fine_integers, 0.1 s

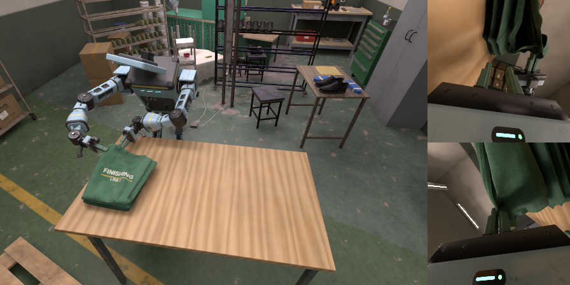R 711 -103 153, 20 97 -16, -35 -8 -93, 4. L 573 -97 66, 94 -23 -25, 24 -8 97, 31. Base. Camera 1582 641 1045, -75 -10 -65, -14 99 1
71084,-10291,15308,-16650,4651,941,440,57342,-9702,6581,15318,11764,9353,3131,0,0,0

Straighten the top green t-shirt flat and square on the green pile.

71074,-10308,15318,-16639,4660,948,454,57418,-9438,6823,15770,11362,9798,3271,10,1,0
